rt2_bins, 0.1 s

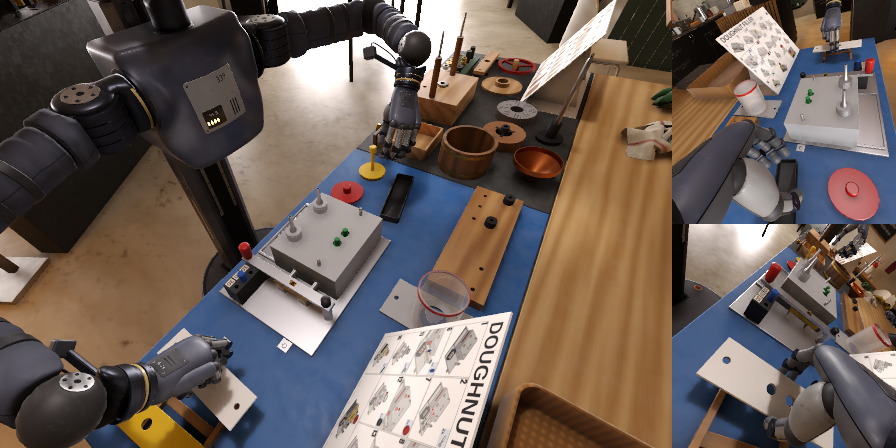R 458 -396 65, 0 -1 -100, 0 100 -1, 53, tips 15 14 124, 24 82 125, 7 82 125, -10 41 58, -21 40 52. L 440 205 168, -24 -20 -95, -64 77 0, 43, tips 15 -18 124, 21 -76 125, 4 -76 125, -13 -76 122, -28 -79 110. Base. Camera 762 -371 625, -43 50 -75, 80 60 -5

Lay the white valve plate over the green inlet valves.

0 129 142 143 128 128 110 154 128 128 128 128 128 128 128 128 128 128 129 127 128 128 128 128 128 128 128 128 128 140 128 128 128 128 128 128 128 128 128 128 128 128 128 128 128 128 128 128
